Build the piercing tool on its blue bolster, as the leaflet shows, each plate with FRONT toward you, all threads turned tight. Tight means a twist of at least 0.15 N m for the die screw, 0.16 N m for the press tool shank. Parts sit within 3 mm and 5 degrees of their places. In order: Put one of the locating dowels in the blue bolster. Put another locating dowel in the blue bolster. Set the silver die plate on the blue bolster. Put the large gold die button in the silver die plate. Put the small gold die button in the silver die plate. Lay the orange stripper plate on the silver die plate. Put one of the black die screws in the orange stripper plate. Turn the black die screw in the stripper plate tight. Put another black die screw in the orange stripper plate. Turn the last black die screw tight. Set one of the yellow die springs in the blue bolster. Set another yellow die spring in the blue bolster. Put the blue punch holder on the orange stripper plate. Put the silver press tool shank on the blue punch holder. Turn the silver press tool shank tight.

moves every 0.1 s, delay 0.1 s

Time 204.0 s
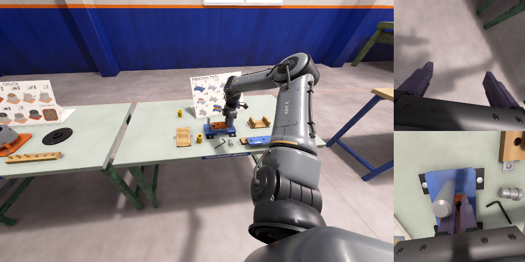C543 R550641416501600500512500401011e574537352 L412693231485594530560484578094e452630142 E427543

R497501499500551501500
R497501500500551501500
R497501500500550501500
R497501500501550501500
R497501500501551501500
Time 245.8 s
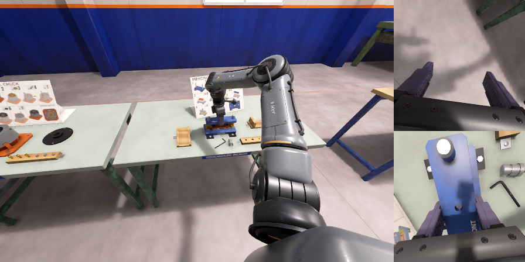C543 R538636419517598502513500401056e560539356 L412693231485594530560484578094e452630142 E427543

hold
R500499499
R501487498500498500500e500489495
R502475496499496501500e501481491
R504477492498491502500
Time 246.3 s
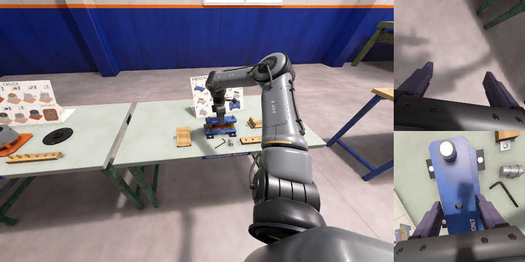C543 R538633418517599503515500401065e560537356 L412693231485594530560484578094e452630142 E427543

R506487487497486502500
R508493484496483502500
R508494483496483502500
R508495484496483502500
R508497484496483502482
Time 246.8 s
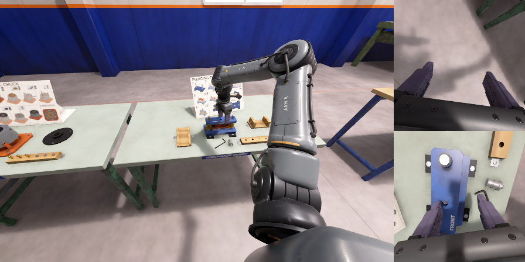C543 R543626410512599500545495411065e568527348 L412693231485594530560484578094e452630142 E427543

R508498484496483502500
R508499484497483502500
R508500484497483503500
R507501484497483503500
R507504486498483502500
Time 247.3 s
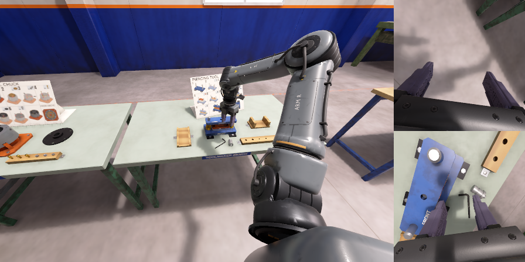C543 R547626402509600498570493429047e573523343 L412693231485594530560484578094e452630142 E427543

R506508487498484503500
R505511489498483503500
R505513490498483503500
R504514490498483503500
R504515491498483503500
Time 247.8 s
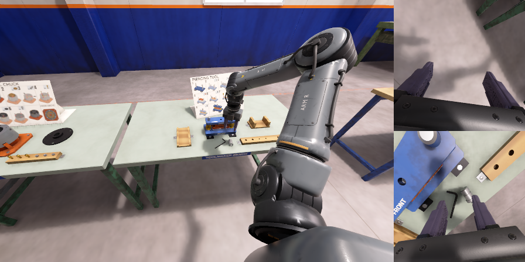C543 R550632395504600496589495456047e578522340 L412693231485594530560484578094e452630142 E427543

R504515491498483503500
R504515491498483503500
R504515491499484503500
R503514492499486503500
R502509495499491502500
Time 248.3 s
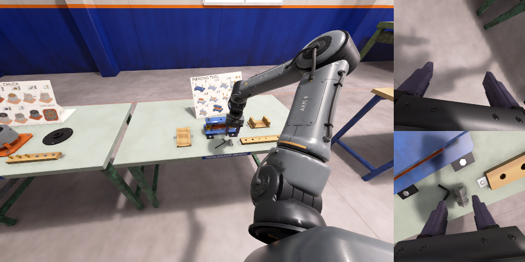C543 R552640390500600494599499486047e580523340 L412693231485594530560484578094e452630142 E427543

R501503499499496501500
hold
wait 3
R500500500
R500501499
R500501498
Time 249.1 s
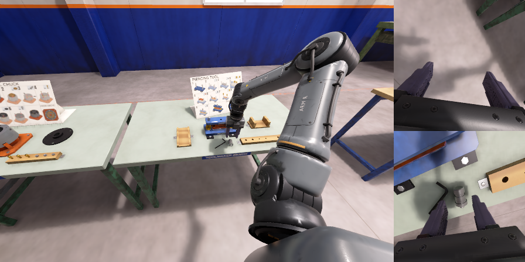C543 R552642390499600492600500493047e580524340 L412693231485594530560484578094e452630142 E427543

hold
R500500500
hold
hold
R500516499
R500531498
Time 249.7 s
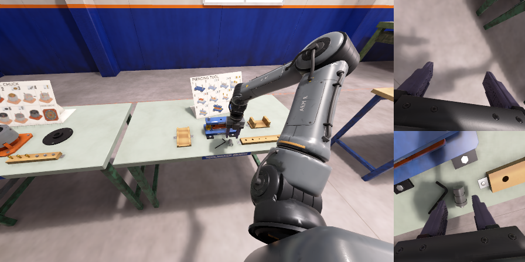C543 R552643389499600493600500493047e580524340 L412693231485594530560484578094e452630142 E427543

R500529497
R500520498
R500511499501501500500
hold
hold
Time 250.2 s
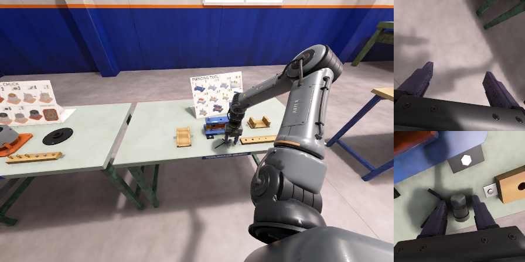C543 R552654388499600493600500492047e580531345 L412693231485594530560484578094e452630142 E427543

R500500500500500500460
R500500500500500500460
R500500500500500500460
hold
R500500500500500500467
hold
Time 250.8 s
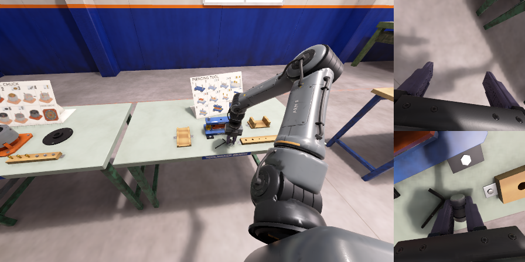C543 R552654388499600493600500492024e580531345 L412693231485594530560484578094e452630142 E427543

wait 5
Re509508500
Re517514499
Re518516499
Re516516500
Re515516500
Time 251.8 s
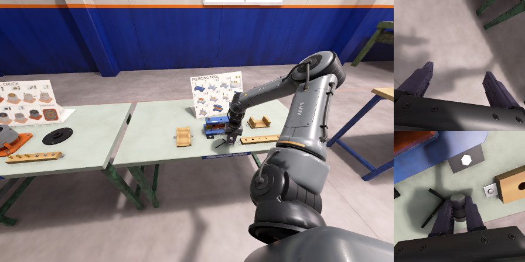C543 R552654388499600493600500492024e586535345 L412693231485594530560484578094e452630142 E427543

Re514517500
Re514518499
Re513519499
Re512518499
Re510518500
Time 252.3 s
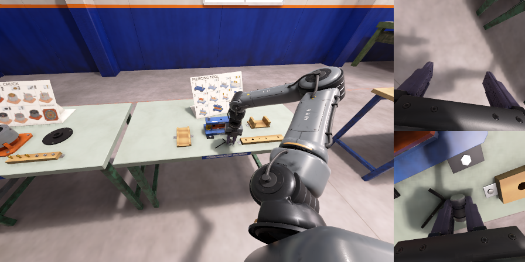C543 R552654388499600493600500492024e594544345 L412692231485594530560484578094e452630142 E427543

Re510519500
Re509520500
Re508518499
R500491501502500499500
R500479503505500499500e505488492
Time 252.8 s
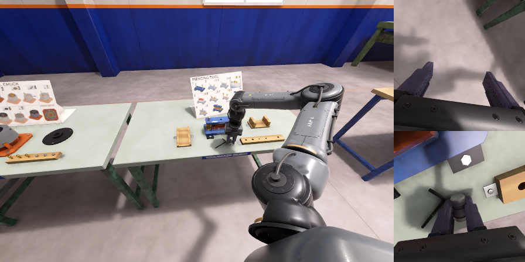C543 R552654388499600493600500492024e599555344 L412693231485594530560484578094e452630142 E427543

R499474506510500499500e506479488
R497477508515500498500
R497481509517500498500
R497482509517501498500
R498481509517501498500
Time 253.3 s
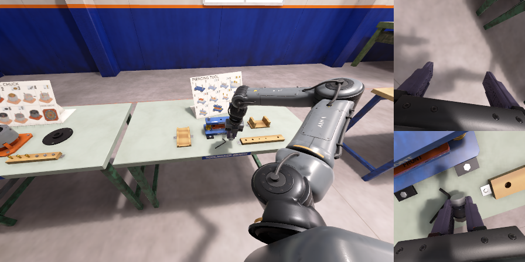C543 R551643391502599515600499492024e603548338 L412693231485594530560484578094e452630142 E427543

R498481509518500498500
R498481509518500498500
R498481509517501497500
R498481509517501497500
R498480509518500498500
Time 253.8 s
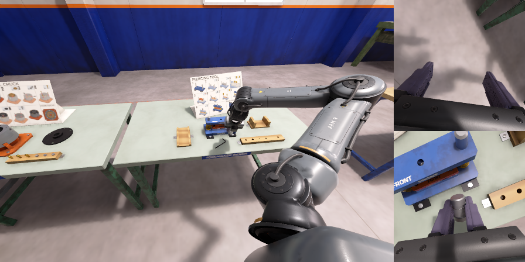C543 R550633396506588546599498490024e606544333 L412693231485594530560484578094e452630142 E427543

R498481509518500498500e500499498
R497482509517501498500e498500502
R495483510517500498500
R495484512518500497500
R494488514518501497500
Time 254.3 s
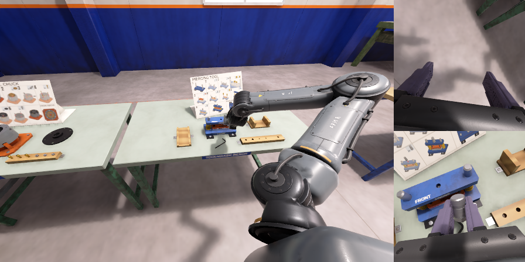C543 R548622402510568573599498489024e606542333 L412693231485594530560484578094e452630142 E427543

R493492516518501498500
R492495517518500498500
R492496518517500498500
R492498517517500498500e484521522
R491499516518500498500e488532521
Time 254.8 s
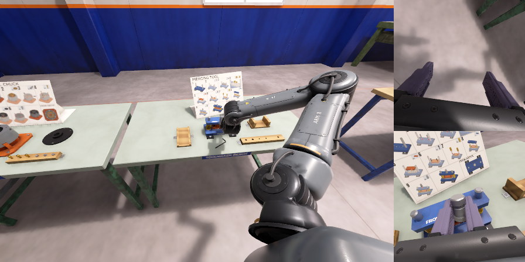C543 R544618410512539591599498487024e597545343 L412693231485594530560484578094e452630142 E427543

R491501516518500498500e489535519
R491502516518500498500e487528516
R492505513516500498500e483516513
R495509509512500499500
R497509505507500499500
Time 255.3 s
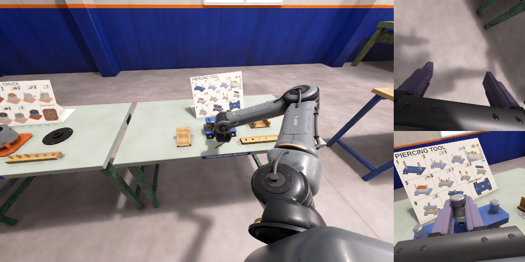C543 R539619419513507599599499487024e589559352 L412692231485594530560484578094e452630142 E427543

R499505502503500499500
R500501501501500500500
hold
hold
hold
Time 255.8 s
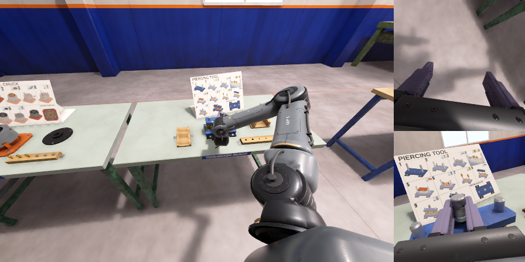C543 R539622420513500599599500487024e585561355 L412693231485594530560484578094e452630142 E427543

R500502500
R501505500
R501505500
R500505500
R500503500499500500500
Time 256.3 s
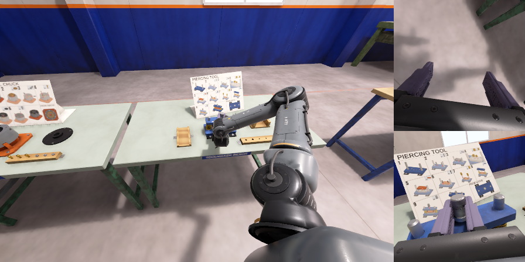C543 R539623420513500599599500487024e585562355 L412693231485594530560484578094e452630142 E427543

hold
hold
R500503500499500500510
hold
hold
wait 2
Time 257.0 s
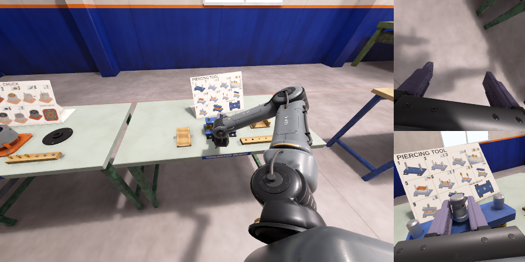C543 R539624420514500599599500486034e584562355 L412693231485594530560484578094e452630142 E427543

hold
R500498500
R500485500
R500472500499500500500
R500464501497500500500
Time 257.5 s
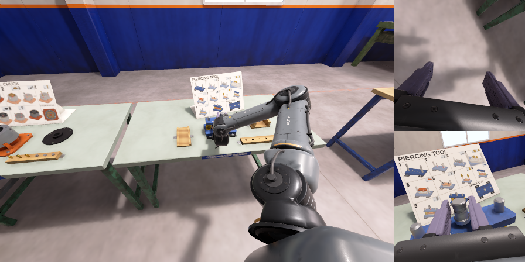C543 R539620420513501599599500487034e586561355 L412693231485594530560484578094e452630142 E427543

R500464501494500501500
R501476501489500502500
R501490502484500502500
R500498502483500502500e505476488
R499501501483500503500
